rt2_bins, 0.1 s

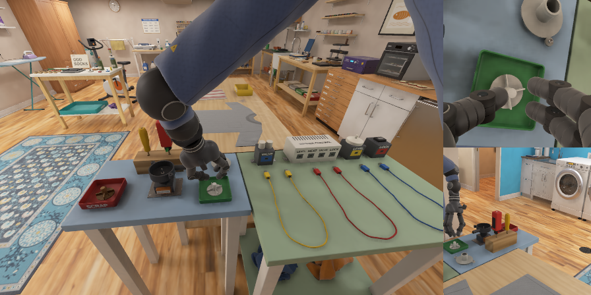R 597 7 90, 36 -22 -90, 18 -94 30, 20, tips 0 -22 176, 15 21 178, -15 21 178. Base. Camera 144 -7 501, 83 -4 -56, -5 -100 0

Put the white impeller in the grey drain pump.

0 130 127 120 128 128 124 222 128 128 128 128 128 128 128 128 128 128 128 128
